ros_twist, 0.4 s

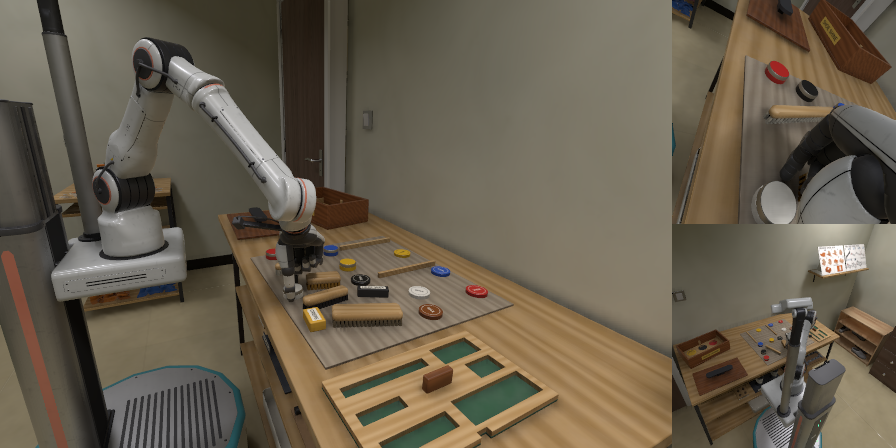R 431 -293 33, 0 0 -100, 41 91 0, 38, tips 21 26 177, 21 108 178, 9 62 105, -14 57 94, -31 55 85. Base. Camera 203 -1056 440, 40 87 -29, 91 -41 1

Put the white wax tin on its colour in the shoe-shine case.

twist: {linear: {x: 0.000, y: 0.000, z: 0.000}, angular: {x: 0.00, y: 0.00, z: 0.00}}
gripper: {position: 0.025}
thumb: {thumb_x: 0.000, thumb_y: 0.024, thumb_z: 0.000}
index: {index_x: 0.001, index_y: -0.028, index_z: 0.000}
middle: {middle_x: 0.000, middle_y: 0.000, middle_z: 0.000}
ring: {ring_x: 0.000, ring_y: 0.000, ring_z: 0.000}
little: {little_x: 0.000, little_y: 0.000, little_z: 0.000}
cmd_vel: {linear: {x: 0.000, y: 0.000}, angular: {z: 0.000}}
